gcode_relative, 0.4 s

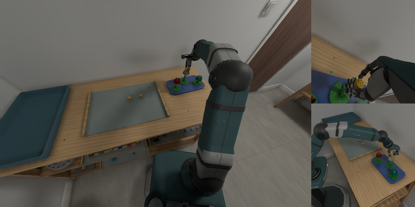R 731 11 147, 0 0 -100, 100 -1 0, 15, tips 9 24 125, 21 64 126, 7 45 70. Camera 14 181 615, 60 6 -80, 10 -99 0

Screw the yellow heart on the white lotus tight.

G91 G1 X0.0 Y-0.1 Z0.0 A0.0 B0.0 C0.0 S14.8
M100 (thumb) 2.5 2.7 0.1
M100 (index) -0.8 2.2 0.1
M100 (middle) 0.0 -0.9 4.4
